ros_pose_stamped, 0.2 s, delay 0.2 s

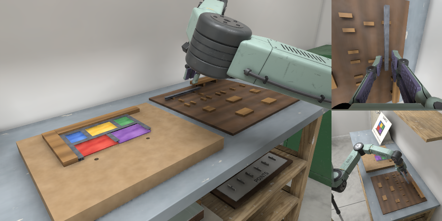R 794 -19 82, 36 -1 -93, 93 1 36, 21. Base. Camera 174 593 313, 73 -57 -39, -62 -78 -3
pose: {position: {x: 0.7936, y: -0.0187, z: 0.0818}, orientation: {x: 0.692, y: 0.698, z: 0.126, w: 0.135}}
gripper: {position: 0.0211}
base: {forward: 0.0000, left: 0.0000, turn_left: 0.000}

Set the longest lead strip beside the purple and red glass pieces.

pose: {position: {x: 0.7993, y: -0.0189, z: 0.0749}, orientation: {x: 0.697, y: 0.702, z: 0.100, w: 0.107}}
base: {forward: -0.0001, left: 0.0001, turn_left: 0.000}
